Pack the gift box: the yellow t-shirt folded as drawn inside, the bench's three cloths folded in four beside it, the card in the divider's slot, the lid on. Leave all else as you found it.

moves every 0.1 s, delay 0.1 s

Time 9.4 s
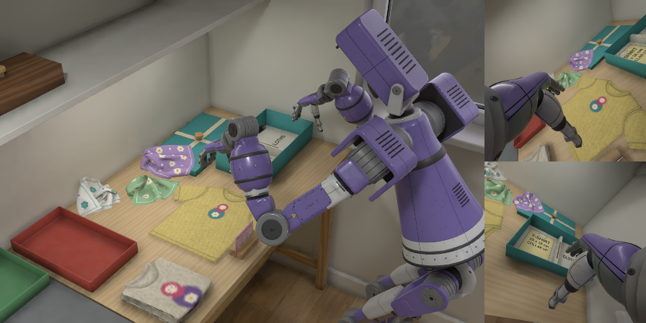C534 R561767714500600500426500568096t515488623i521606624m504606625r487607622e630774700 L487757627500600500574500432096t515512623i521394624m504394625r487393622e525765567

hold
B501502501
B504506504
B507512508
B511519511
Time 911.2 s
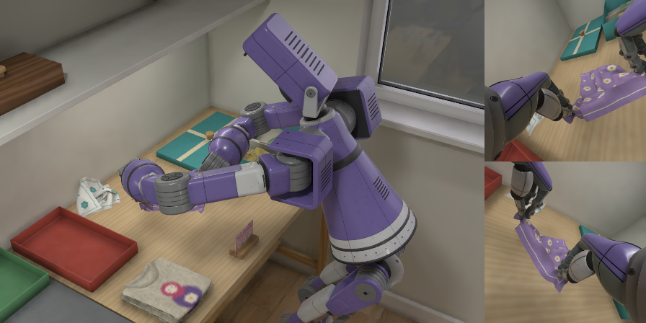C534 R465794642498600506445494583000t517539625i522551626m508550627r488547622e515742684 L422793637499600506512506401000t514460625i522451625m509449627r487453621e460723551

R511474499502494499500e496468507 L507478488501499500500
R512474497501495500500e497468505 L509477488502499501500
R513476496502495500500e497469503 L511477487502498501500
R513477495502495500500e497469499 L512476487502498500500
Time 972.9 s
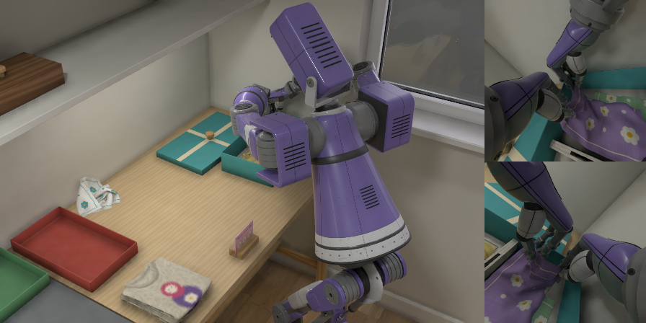C534 R534796783492600504415492552000t513541624i523551626m504552625r488547622e610725722 L525796769513599507512505401000t518463624i521447627m507450625r487453622e505737669

R499500501 L499501499
hold
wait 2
R499499502 L498500501
R497498504501500501500 L496499502500500501500
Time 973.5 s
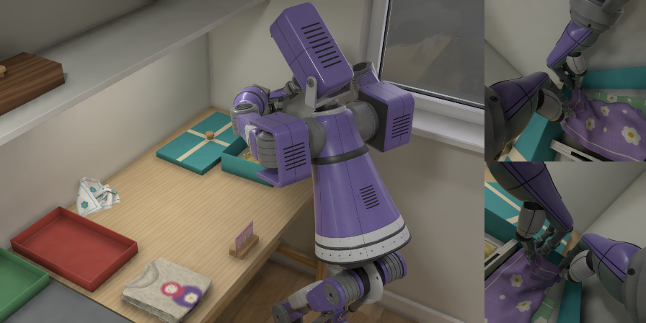C534 R534797783492600504415491552000t513541624i523551626m504552625r488547622e609725722 L525796769513599507512506401000t518463624i521447627m507450625r487453622e505737669

R495498506 L495498504501501502500
R494498506502500502500 L493498505501501502500
R494498507502500502500 L492498506501500502500
R494497507502500502500 L493498506501500502500
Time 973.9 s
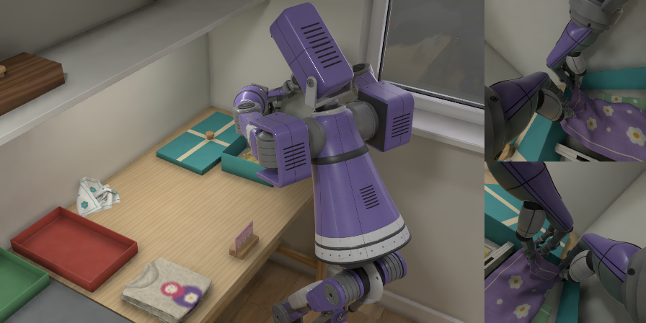C534 R532796785491599505415489552000t513541624i523551626m504552625r488547622e607727722 L523796770512599508511507401000t518463624i521447627m507450625r487453622e508737669

R495498506501500502500 L495498504501500502500
R496498504 L496499502
L497500501
hold
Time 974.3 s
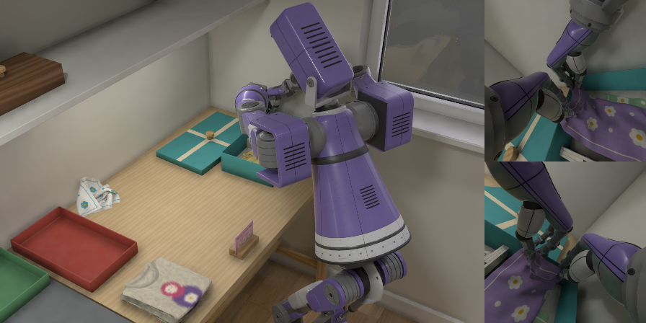C534 R530795787488599506415487552000t513541624i523551626m504552625r488547622e605728722 L521795772509599510511509401000t518463624i521447627m507450625r487453622e511736670

R500500501
hold
L499500499
hold
hold
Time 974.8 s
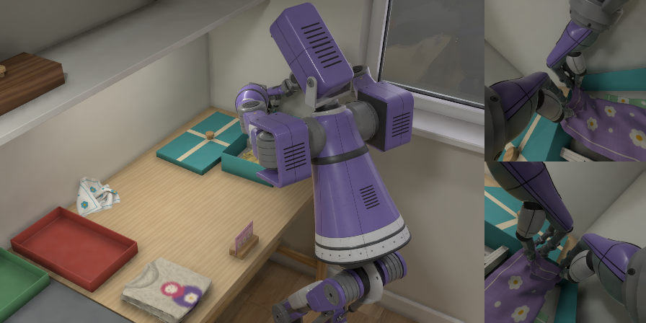C534 R530795787488599506415487552000t513541624i523551626m504552625r488547622e605728722 L521795772509599510511509401000t518463624i521447627m507450625r487453622e512736670

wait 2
R504499499 L503500497499500500500
R508497495500500498500 L507498494498500499500
R513496491499500497500 L512497490498500497500
R516497489498500496500 L515498487497500496500e479497496
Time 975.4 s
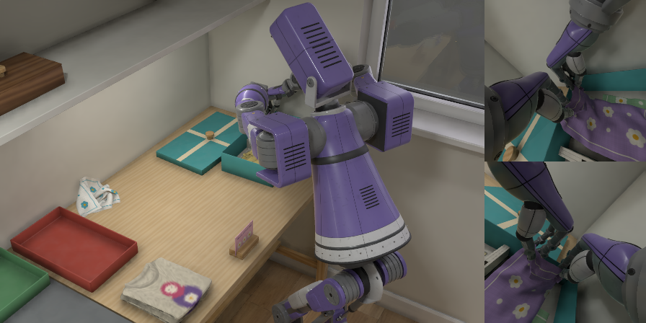C534 R531794786489599506415488552000t513541624i523551626m504552625r488547622e607727722 L522794772510599509511508401000t518463624i521447627m507450625r487453622e509736670

R518500488496500494500 L517500485496500495500e482498496
R519501487496500493500 L517502485496500493500e486500497
R518502487496500493500 L517503486495500492500
R518504487496501493500 L517505486495500492500
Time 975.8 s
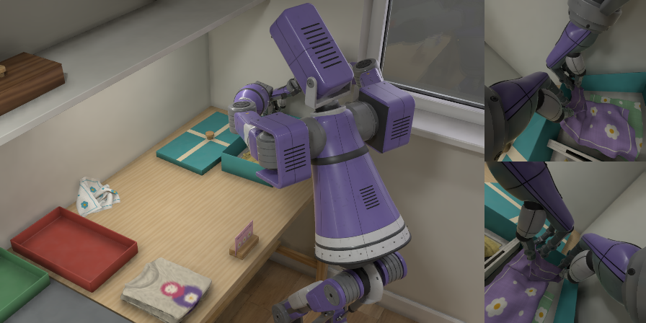C534 R538794781496600502415496552000t513541624i523551626m504552625r488547622e613722722 L530794766517598505512503401000t518463624i521447627m507450625r487453622e502735668

R518505488495500492500 L518506486495501493500
R518505488495500492500e504491500 L517506486495500493500
R517507488495500492500 L516508487495500492500
R516508489496500492500 L515509488495500492500
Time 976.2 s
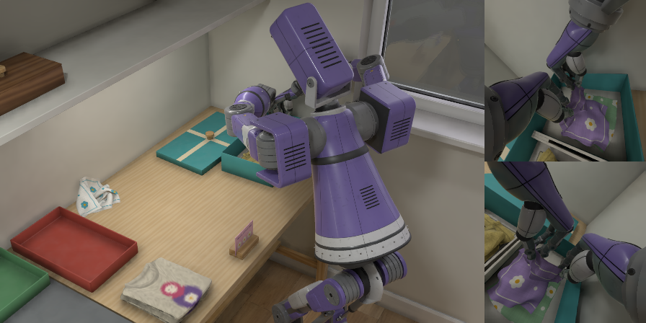C534 R546796775507600495415508552000t513541624i523551626m504552625r488547622e617718722 L537796761527596499511496401000t518463624i521447627m507450625r487453622e500737667

R513508491496500493500 L513509490496500493500
R509506495497500496500 L509506493497500495500
R505504498499500498500 L504504495
hold
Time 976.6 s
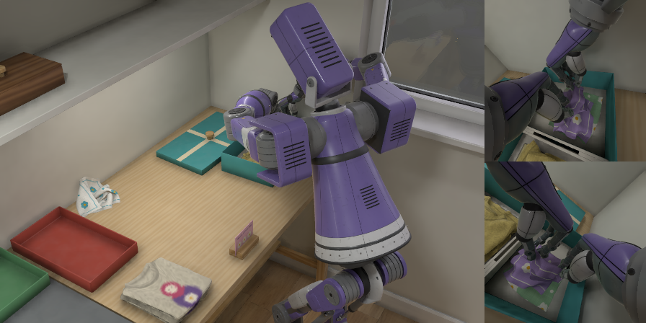C534 R551798771515598490416518551000t513541624i523551626m504552625r488547622e618717722 L543798757536593494511490401000t518463624i521447627m507450625r487453622e500740666

R501500500500500499500
hold
hold
hold
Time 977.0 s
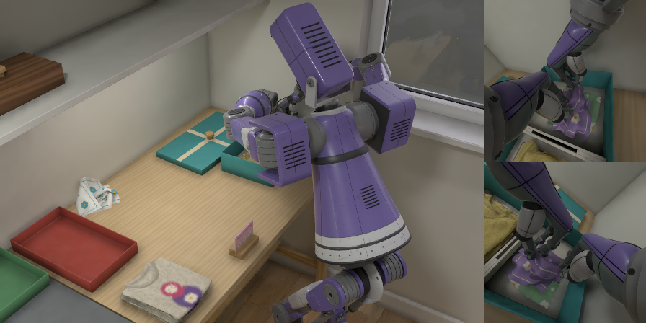C534 R552799771516598490416519551000t513541624i523551626m504552625r488547622e618717722 L543799756537593494511489401000t518463624i521447627m507450625r487453622e500740666

R500502501501500502500 L500502499500501502500
R500503501502500503500 L500503499502501503500
R500505501504500505500 L499504500503500506500
R499505501505500507500 L498505500504500507500
R499506501505500508500 L498505500504500508500
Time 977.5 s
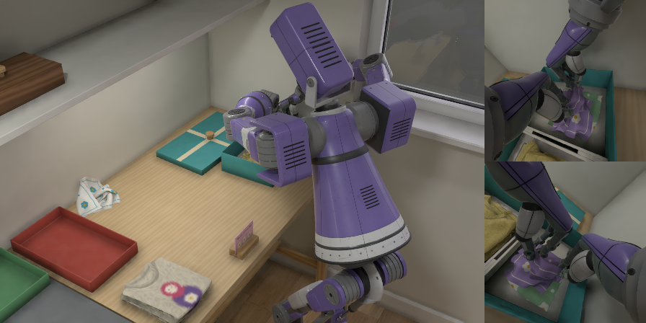C534 R551800771512599492416514552000t513541624i523551626m504552625r488547622e620718722 L543800757532595496511492401000t518463624i521447627m507450625r487453622e500740666

R500506502505500509500 L498506500505500508500
R499506502505500509500 L498506500505500509500
R499506502505500508500 L498506500505500509500
R497505502505500508500 L498505501504500508500
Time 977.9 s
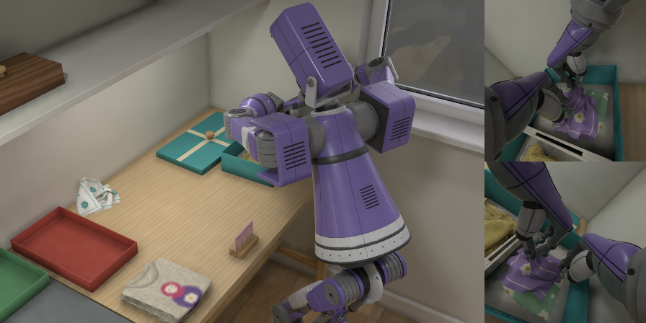C534 R551802772500600499415501552000t513541624i523551626m504552625r488547622e624721721 L542802757521598503512500401000t518463624i521447627m507450625r487453622e500740666

R498506502505500509500 L497506501504500508500e502507499
R498505502505500509500e506506498 L497506501504500508500e502509498
R498505502505500508500e504505499 L497505501505500508500e502509498
R497503502505500506500e503505499 L498504501504501507500e502507498
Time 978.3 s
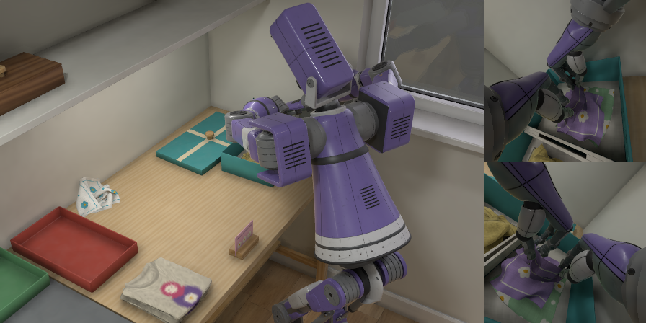C534 R549804773490599505415489552000t513541624i523551626m504552625r488547622e628724720 L540804758511599508511507401000t518463624i521447627m507450625r487453622e501742666

R499504501503500504500 L499504500502500505500e502507498
R499501502 L499502500501500502500
hold
hold
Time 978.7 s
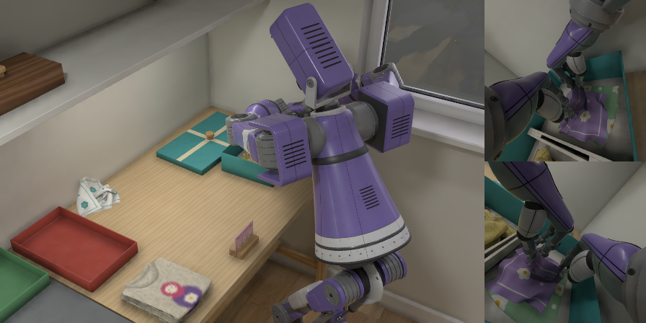C534 R548805773483598510416480551000t513541624i523551626m504552625r488547622e629726719 L539805759503599513510513401000t518462624i521447627m507450625r487453622e501744665

R500500500
hold
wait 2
R500502501500500499500 L500502499499500499500
R500503501499500498500 L500504499498499498500
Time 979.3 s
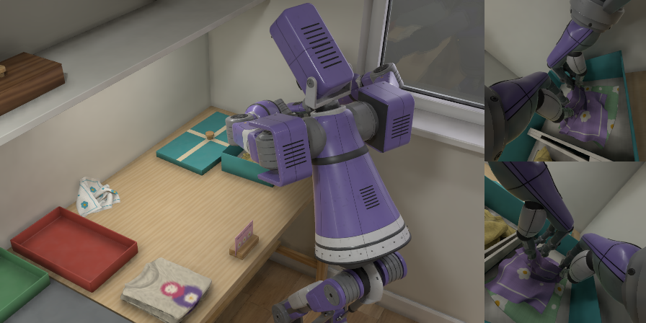C534 R548805773483598510416480551000t513541624i523551626m504552625r488547622e629726719 L539805759503599513510513401000t518462624i521447627m507450625r487453622e501744665

R500505501498500496500 L500507499497498496500
R500507501497501494500m501491495 L500508499497498494500
R500508501496501494500 L500508499497498493500
R500507501496500494500 L500508499496497493500
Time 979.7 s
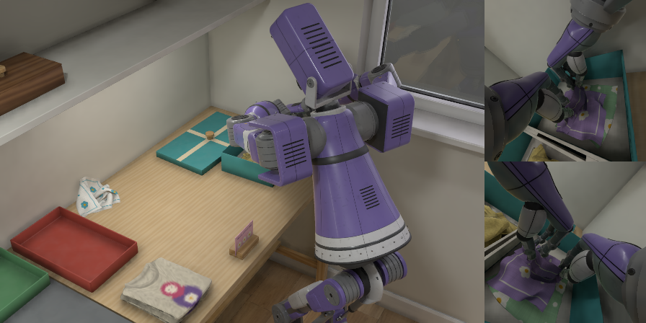C534 R549808773488599507416486552000t513541624i523551626m504552625r488547622e626726720 L540807759508599510513509401000t518462624i521447627m507450625r487453622e502746665

R501506500497500495500 L500508499497498495500
R500504500498500496500 L500505499498499497500
R500502501 L500503499
hold
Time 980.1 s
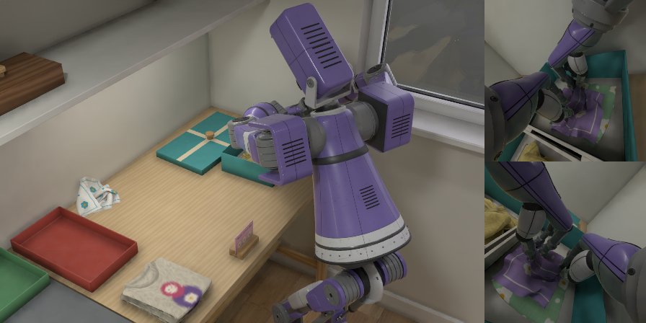C534 R549810773495600502415494552000t514541624i523551626m505552625r488547622e623727721 L540810759515599507516504401000t518463624i521447627m507450625r487453622e503747665

hold
hold
R502500499t505526487i497484492m500494496r499502500 L500501498t500472487i498521491m498509495r500498500
R503500498t503506496i498501498m499507499r499511501 L501501497t498489495i500505497m498497499r500493500
R504500498t502482501i500522501m499517500r498529502 L502501496t497510500i500488499m498483500r499483501
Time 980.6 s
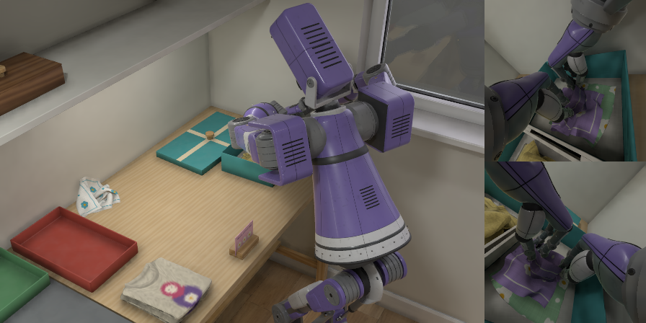C534 R549810773496600502415495552000t514541624i523551626m505552625r488547622e623727721 L540810759516599507516504401000t518463624i521447627m506450625r487453622e503747665

R504500499t502473502i501522500m500520500r499530501 L502501495t496518501i499483499m500479500r500481500
R503500498t501473502i500518500r501519499 L502500496t497520501i499482499m500482500r501487500
R503500497t500487500i500511499m500511500r502507498 L501500496t499511500i500489499m500491500r501491499
R503500497 L502500497t500503500i500497500m500498500r501493500
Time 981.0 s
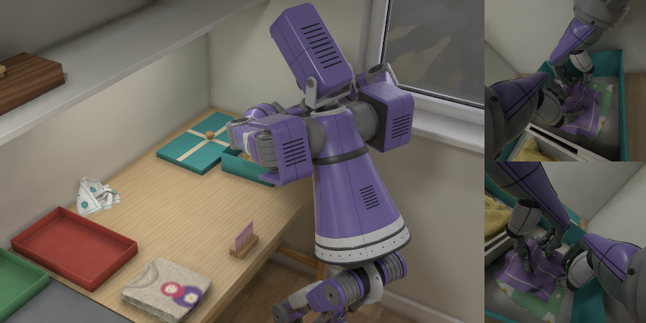C534 R551810772496600502415495552039t515519625i521573626m504572625r486578623e625726720 L541810757516599506516504401031t515476625i521430626m504430625r487434622e502748664

R503500497 L502501497r500495500
R503500498i500501500 L503500497t500499500
R504500498 L502500496i500501500
R504500497 L502500496
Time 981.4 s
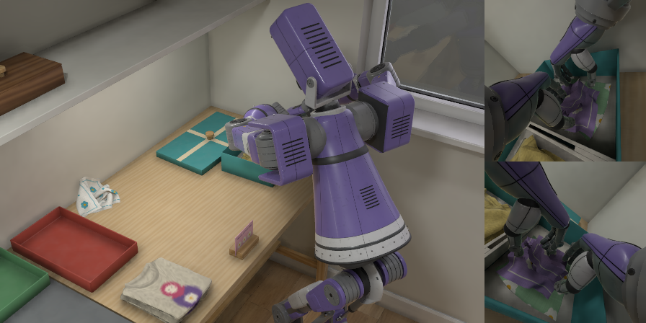C534 R552810771496600502415495552049t515515624i521579625m504578625r488579622e626725720 L542810756516599506516504401037t515479624i521427626m504428625r488427622e501748664

R503500497 L502500497
R503500498e501496500 L502500497
R503500498 L502500497
R502500498
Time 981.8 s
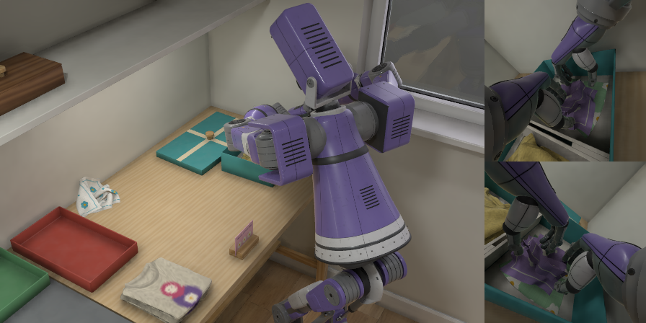C534 R553810770495600502415495552049t515515624i521579625m504578625r488579622e628724720 L543810754516599506516504401036t515479624i521428626m504428625r488427622e500748663

hold
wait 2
L500500500
R500496501 L500496500
R500489500 L500490500
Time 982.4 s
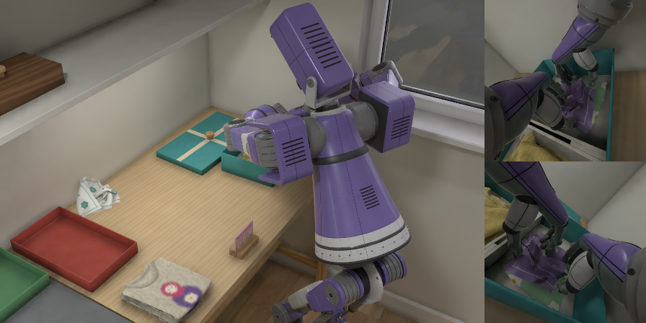C534 R554810770496600502415495552049t515515624i521579625m504578625r488579622e628724720 L543810754516599506516504401036t515479624i521428626m504428625r488427622e500748663

R500481500 L500481500
R500474500 L500474500e492485503
R498471500 L498470499500499500500
R496472501 L495472498500498502500
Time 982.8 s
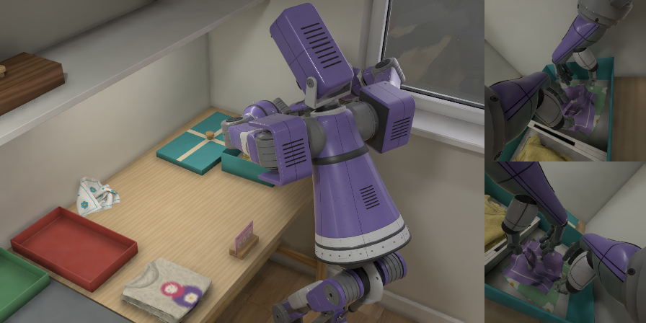C534 R554803770496600502415495552049t515515624i521579625m504578625r488579622e630720719 L543803754516599507516504401036t515479624i521428626m504428625r488427622e498745664

R493473502e499486500 L490473496500498502500
R488474503500500500500 L485474494500498503500
R483476505 L478476491500497503500
R479478507 L474478489500497503500
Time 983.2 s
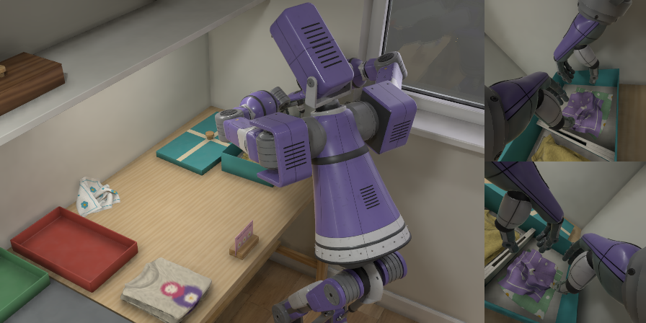C534 R551791771495600503415495552049t515515624i521579625m504578625r488579622e630714719 L539791752513599507519505402036t515479624i521428626m504428625r488427622e492739663

R480482506500501500500 L475482490
R484487505 L480488492500499501500e483490493
R491494503 L488494495499499501500
R496497502 L495497498
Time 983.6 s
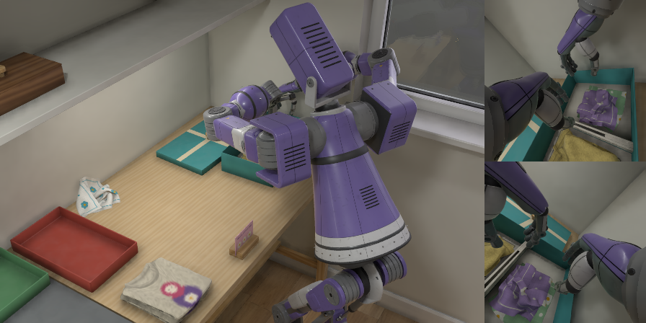C534 R544784773496600502415495553049t515515624i521579625m504578625r488579622e624712721 L530784748510599508522506403036t515479624i521428626m504428625r488427622e484735660

hold
R500500500
hold
hold
hold
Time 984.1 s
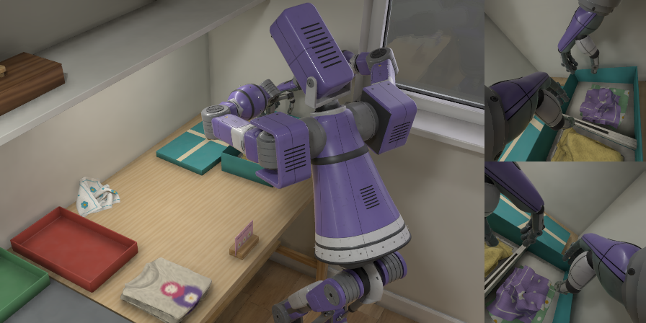C534 R542783773496600502415495553049t515515624i521579625m504578625r488579622e623712721 L528783747509599507523505403036t515479624i521428626m504428625r488427622e483734659

R501503494t500505500i500495500m500495500r500494500 L500500499
R501507487 L499500498
R502513480500499500500t500505500i500495500m500495500 L497500495
R502517476499499499500t500502500i500498500m500499500e509504498 L495500493
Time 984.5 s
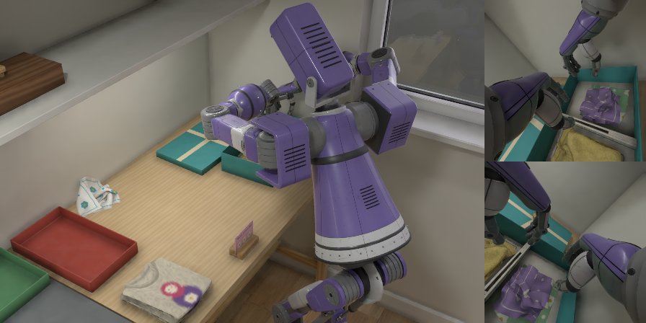C534 R543785770496600503415495553040t515519624i521574625m504574625r488574622e625712720 L527783747509599507523505403036t515479624i521428626m504428625r488427622e482734659

R501520477499499499500t501509499i500495499m500498500 L494500491
R501522480t500501500i500499500m500500501 L494500490
R501525483t500506499i500496499m500498499 L493501489500500501500
R500525486500499500500t499497500i500502500m500501500e502516500 L493500488500500502500
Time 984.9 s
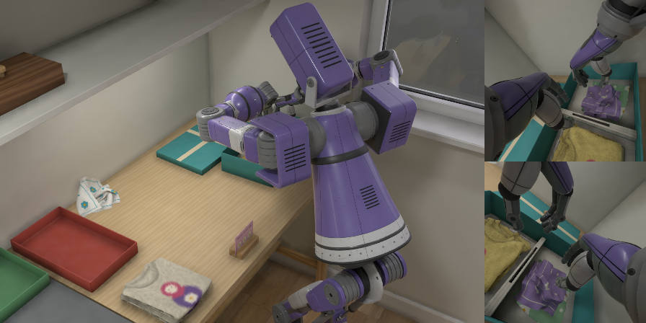C534 R543792762497600502415496552032t516524624i521571625m504572625r488573622e627714720 L525783744509599507522505403036t515479624i521428626m504428625r488427622e479734656

R500520491m500501500e502517500 L494500490499500502500
R500515496m500501501 L495500493499500502500
R500508498 L498500496
hold
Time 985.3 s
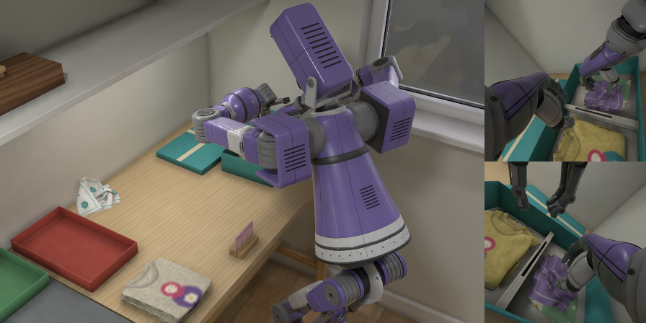C534 R544802758497600502414496551036t515522624i521572625m504573626r488573622e628719720 L523783739506600507522505403036t515479624i521428626m504428625r488427622e476734654

R500500500 L500500500
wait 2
R500502501
R499504501
R498506501
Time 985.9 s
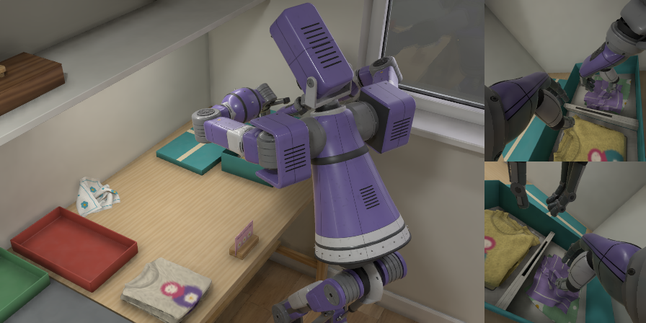C534 R543802758496600502414496551036t515521624i521572625m504573626r488573622e627720720 L523783739506600507522505403036t515479624i521428626m504428625r488427622e476734654

R497508502
R497509502
R497509502
R497509502
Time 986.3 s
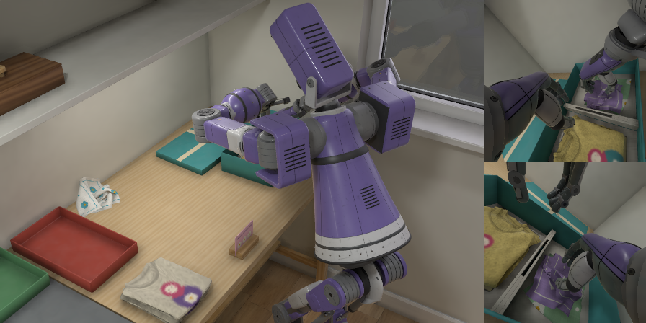C534 R542805758496600502414496551036t515521624i521572625m504573626r488573622e625722721 L523783739506600507522505403036t515479624i521428626m504428625r488427622e476734654

R496509502
R496509502
R497508502
R498506502
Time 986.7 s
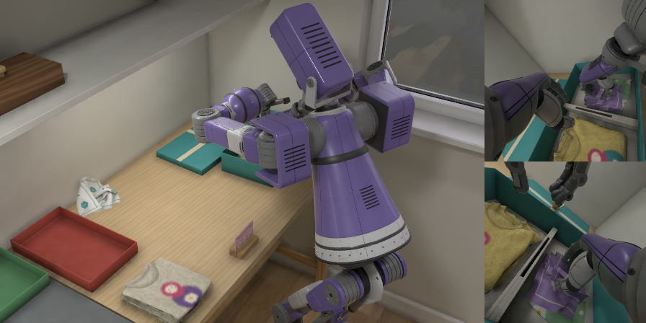C534 R541809759497600502414496551036t515521624i521572625m504573626r488573622e623724721 L523783739506600507522505403036t515479624i521428626m504428625r488427622e476734654

R499504501
R499503500
hold
hold
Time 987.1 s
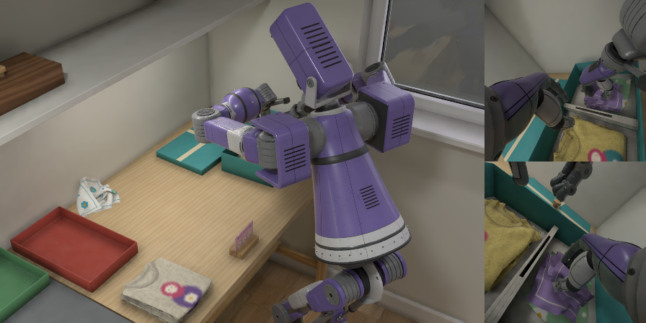C534 R540811760497600502414496551036t515521624i521572625m504573626r488573622e622725721 L523783739506600507522505403036t515479624i521428626m504428625r488427622e476734654

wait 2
R499500501t500493501i500506501m500506500r500506500
R498500502t500488501i500512501m500512500r500511500
R497500502t500487500i500513500m500512499r500512500
R497500502
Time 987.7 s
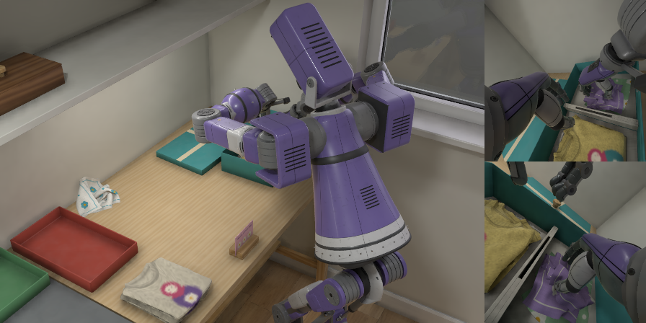C534 R540811760497600502414496551053t515513625i521581626m504581626r488581622e621725721 L523783739506600507522505403036t515479624i521428626m504428625r488427622e476734654

R497500502m500503500
R497500502
R497500502
R497500502
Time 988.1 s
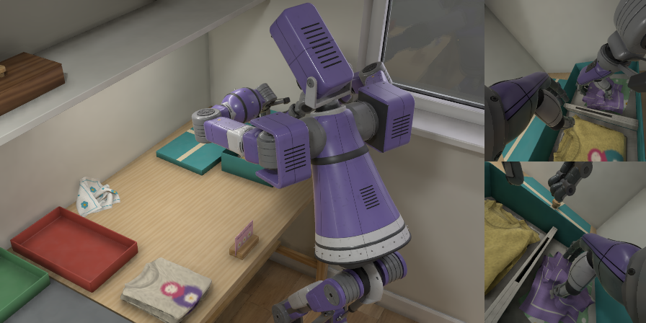C534 R539811761497600502414496551064t515507624i521587625m504586625r488586622e619726721 L523783739506600507522505403036t515479624i521428626m504428625r488427622e476734654

R497500501
R497500501
hold
hold
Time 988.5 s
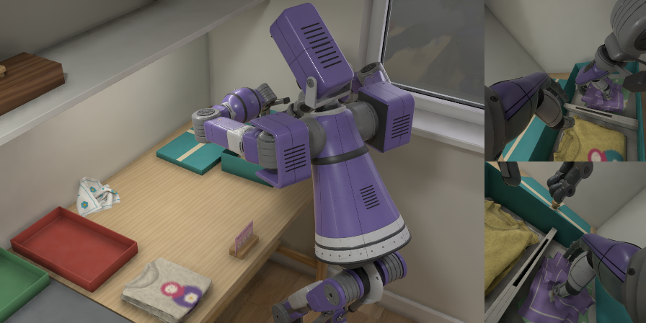C534 R537811761497600502414496551064t515507624i521587625m504586625r488586622e618726722 L523783739506600507522505403036t515479624i521428626m504428625r488427622e476734654

hold
hold
R500493501
R500485500e502489501
R500476500
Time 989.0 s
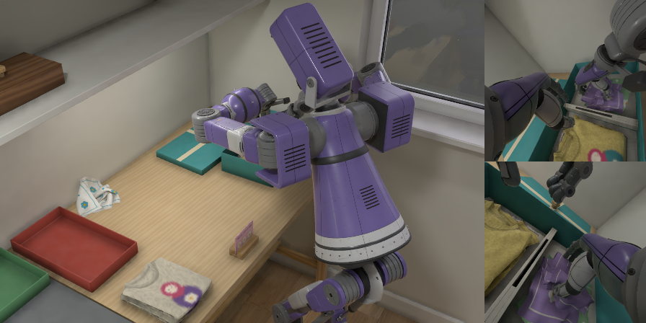C534 R537810762497600502414496551064t515507624i521587625m504586625r488586622e618725722 L523783739506600507522505403036t515479624i521428626m504428625r488427622e476734654

R500471500
R500467500
R501467499
R501466499
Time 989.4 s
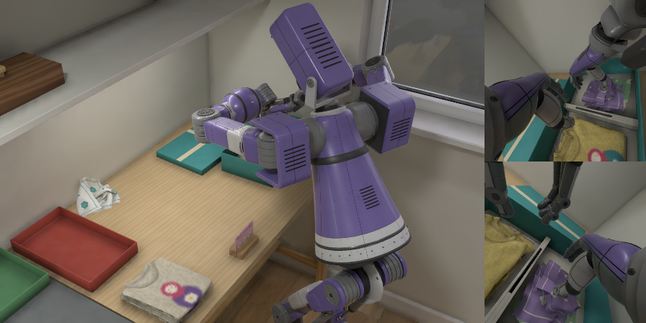C534 R537799762496600502414496551064t515507624i521587625m504586625r488586622e621719721 L523783739506600507522505403036t515479624i521428626m504428625r488427622e475734654

R502468498e507483498
R502466499e508482497
R503468498e508485497
R503476498e505489498
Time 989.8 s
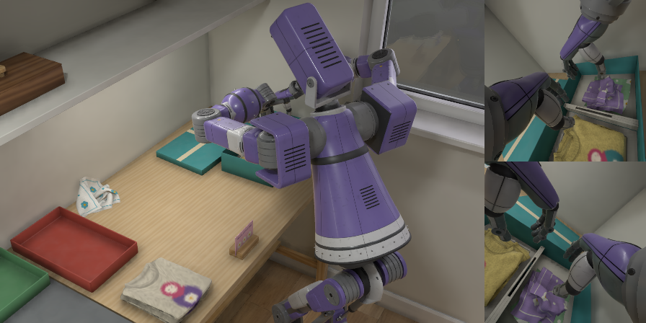C534 R538785761496600502414496551064t515507624i521587625m504586625r488586622e625712720 L523783739506600507522505403036t515479624i521428626m504428625r488427622e476734654

R502483499
hold
R500498500
hold
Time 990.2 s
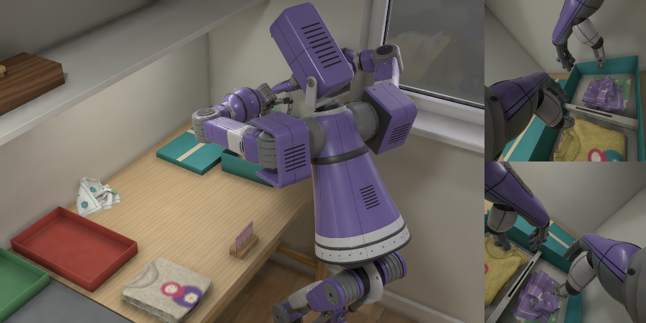C534 R539777761496600502414496551064t515507624i521587625m504586625r488586622e627708719 L523783739506600507522505403036t515479624i521428626m504428625r488427622e476734654

hold
R502506500t500503500i500497500m500497500r500498500
R505513501500501499500t501505500m500499499r500497500
R508521502t501511500i500495500m500497499
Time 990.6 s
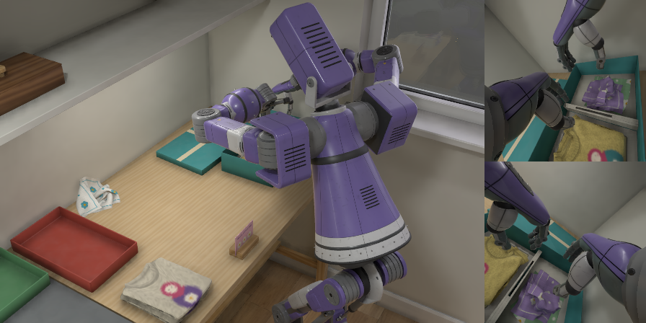C534 R539778761496600502414496551063t515508624i521586625m504586626r488586622e627709720 L523783739506600507522505403036t515479624i521428626m504428625r488427622e476734654

R510526502t500502500i500499500m500499500
R510529502499500500500t500498500i500499500
R508529502
R506530501500501499500e495510502
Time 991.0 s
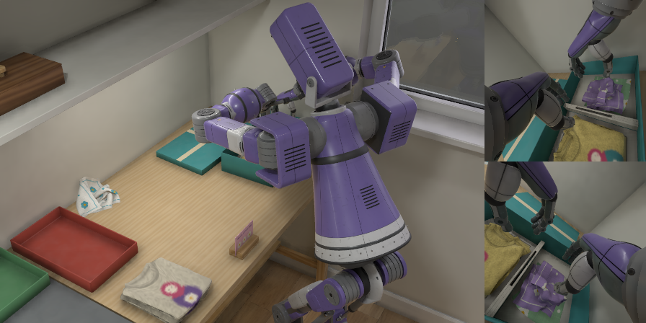C534 R543789761497600501415497552056t515512624i521583625m504583625r488584622e628713720 L523783739506600507522505403036t515479624i521428626m504428625r488427622e476734654

R504531500500501499500
R503530500
R502529500
R501523499
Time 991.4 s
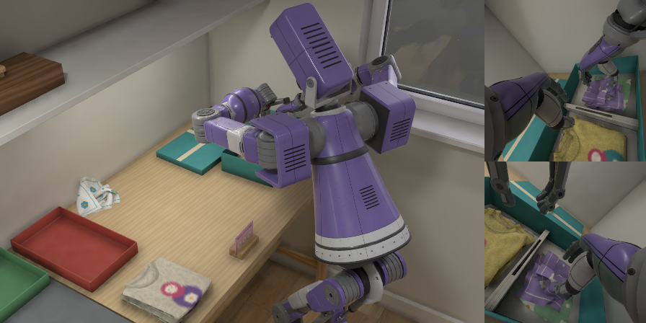C534 R545802762498600501415498553057t515511624i521583625m504583625r488584622e626719720 L523783739506600507522505403036t515479624i521428626m504428625r488427622e476734654

R500515500
R500507500
R500503500
hold
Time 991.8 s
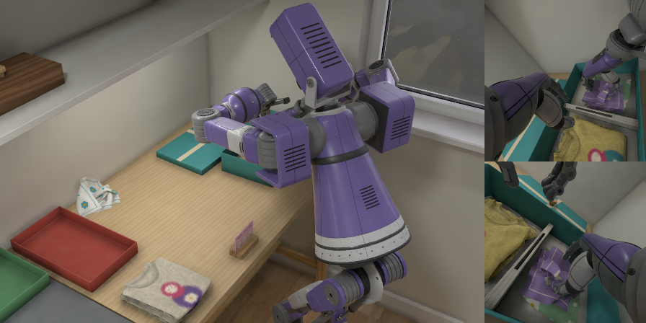C534 R545808761498600501415498553057t515511624i521583625m504583625r488584622e625722721 L523783739506600507522505403036t515479624i521428626m504428625r488427622e476734654

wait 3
R499501501
R499502501
R498504501
R497505501
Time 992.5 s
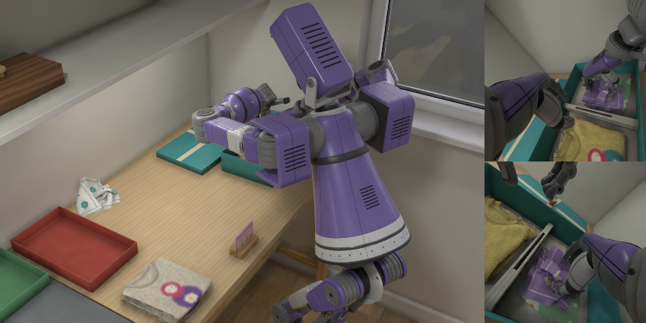C534 R545808762498600501415498553057t515511624i521583625m504583625r488584622e624723721 L523783739506600507522505403036t515479624i521428626m504428625r488427622e476734654

R497506501
R499506501
R499507501
R499506501
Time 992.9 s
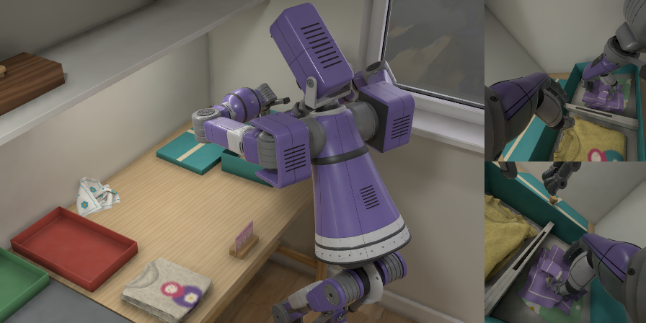C534 R544811762498600501415498553057t515511624i521583625m504583625r488584622e623724721 L523783739506600507522505403036t515479624i521428626m504428625r488427622e476734654

R499505501
hold
R500502500
hold
